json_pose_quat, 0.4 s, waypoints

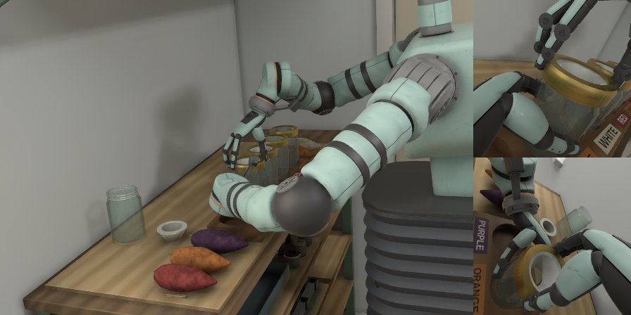R 437 88 140, 0 0 -100, 68 74 -1, 71, tips 14 -1 105, 18 83 106, 3 82 105. L 438 93 74, -32 -85 -41, -94 35 0, 70, tips 13 1 105, 17 -82 105, 3 -82 105. Base. Camera -17 1247 539, 37 -88 -30, -93 -36 -9
{"right": {"position": [0.437, 0.088, 0.140], "rotation": [0.001, -0.364, -0.931, 0.003], "gripper": 0.071, "thumb": [0.014, -0.001, 0.105], "index": [0.018, 0.083, 0.106], "middle": [0.003, 0.082, 0.105]}, "left": {"position": [0.438, 0.093, 0.074], "rotation": [0.446, 0.477, -0.690, 0.311], "gripper": 0.070, "thumb": [0.013, 0.001, 0.105], "index": [0.017, -0.082, 0.105], "middle": [0.003, -0.082, 0.105]}, "base": [0.000, 0.000, 0.000]}

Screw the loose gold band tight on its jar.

{"right": {"position": [0.438, 0.089, 0.139], "rotation": [-0.001, -0.671, -0.742, 0.001], "gripper": 0.056, "thumb": [0.015, 0.031, 0.103], "index": [0.017, 0.065, 0.108], "middle": [0.004, 0.069, 0.105]}, "left": {"rotation": [0.446, 0.478, -0.690, 0.311], "gripper": 0.055, "thumb": [0.014, -0.019, 0.105], "index": [0.018, -0.069, 0.106], "middle": [0.004, -0.075, 0.105]}}
